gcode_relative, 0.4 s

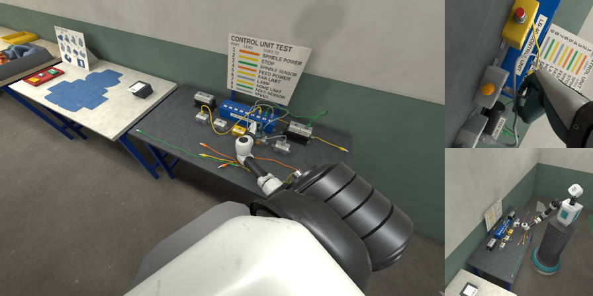R 399 -556 84, -25 -92 -29, 97 -26 0, 0, tips 18 37 106, 19 54 106, 7 43 70, -10 40 63, -21 39 57. Base. Head -33 55. Camera 51 -44 730, 48 -31 -82, -54 -84 0

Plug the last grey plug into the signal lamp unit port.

G91 G1 X-1.3 Y0.7 Z-9.6
M100 (thumb) 0.8 3.6 -3.7
M100 (index) 0.9 -3.5 -3.4
M100 (middle) 0.1 0.1 -3.8
M100 (ring) 0.1 -0.1 -2.8
M100 (little) -0.5 0.3 -2.7
